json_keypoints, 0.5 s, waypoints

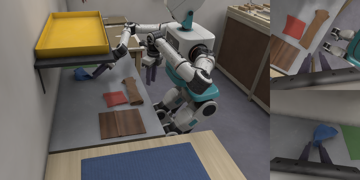R 636 -98 29, 74 -2 -67, -2 -100 0, 34. L 342 225 142, 0 -9 -100, -78 -63 6, 34. Base. Camera 657 1172 756, -19 -80 -56, -97 22 1
{"right": {"points": [547.3, -96.0, 110.1, 636.6, -71.4, 29.2, 635.4, -125.0, 29.4]}, "left": {"points": [342.4, 235.9, 261.1, 321.0, 208.3, 143.1, 363.0, 242.1, 139.9]}, "base": [0.0, 0.0, 0.000]}

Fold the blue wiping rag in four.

{"right": {"points": [559.8, -95.9, 98.4, 649.2, -71.1, 17.6, 648.1, -124.7, 17.8]}, "left": {"points": [342.5, 235.8, 261.0, 321.1, 208.2, 143.1, 363.1, 242.0, 139.9]}}
